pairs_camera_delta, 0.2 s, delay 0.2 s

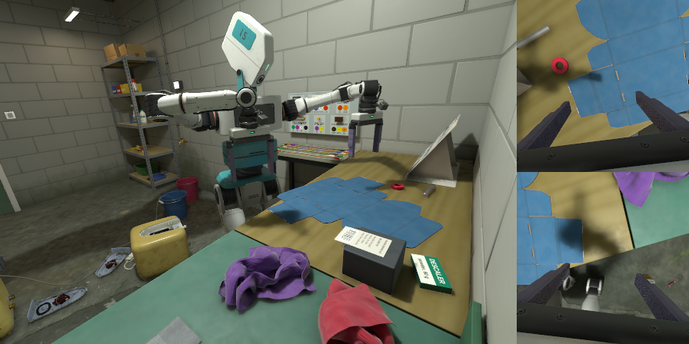R -19 8 814, 6 94 32, -91 18 -36, 128. L 456 -88 1000, 6 95 32, -92 18 -36, 128. Base. Camera 437, -6 -94 -32

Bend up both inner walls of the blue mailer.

R: position x=-1 y=+0 z=+0 rotation rx=-0.1 ry=+0.1 rz=-0.1 | L: position x=-1 y=+0 z=+0 rotation rx=+0.1 ry=+0.0 rz=-0.1 | base forward=+20 left=+1 turn_left=+6.2
